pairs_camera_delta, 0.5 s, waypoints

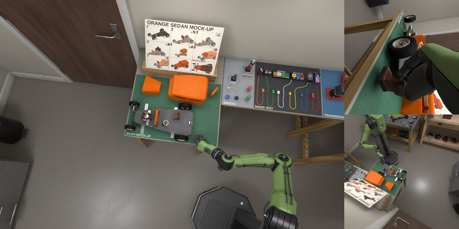R 177 144 1311, 0 -50 86, -98 -16 -9, 2, tips 15 39 124, 23 56 126, 6 55 125, -10 42 56. Base. Camera 2220, 0 -26 -97

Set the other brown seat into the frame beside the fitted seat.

position x=+0 y=-25 z=-92 grip=-2 thumb thumb_x=+2 thumb_y=+14 thumb_z=-5 index index_x=-1 index_y=-7 index_z=-3 middle middle_x=+0 middle_y=-7 middle_z=-3 ring ring_x=+0 ring_y=+0 ring_z=+0
